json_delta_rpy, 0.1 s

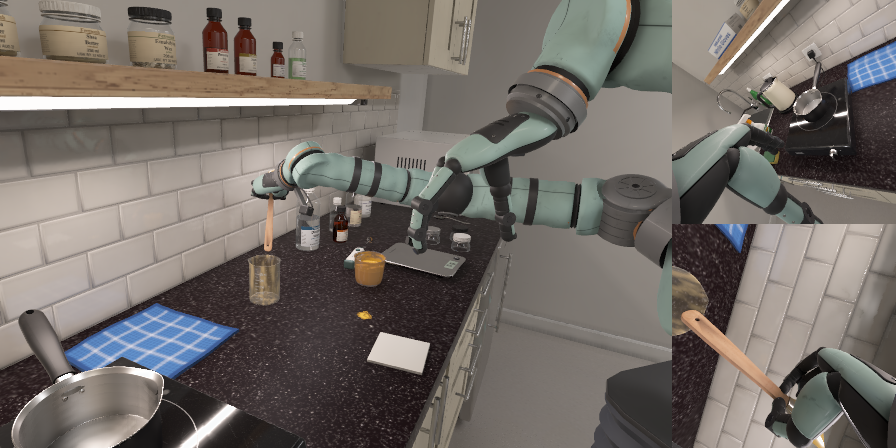R 608 -679 223, -27 -80 -54, 94 -34 2, 2, tips 14 27 90, 16 46 91, 5 38 53. L 537 -40 346, 0 0 -100, -100 0 0, 81, tips 13 10 103, 18 -89 104, 3 -90 105. Camera 772 279 468, -31 -90 -30, -95 31 5

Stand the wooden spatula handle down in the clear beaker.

{"right": {"position": {"x": 1.7, "y": -0.5, "z": 0.5}, "rotation": {"roll": -0.3, "pitch": 0.1, "yaw": 0.0}, "grip": 0.00}, "left": {"position": {"x": -0.3, "y": -0.2, "z": 0.1}}}
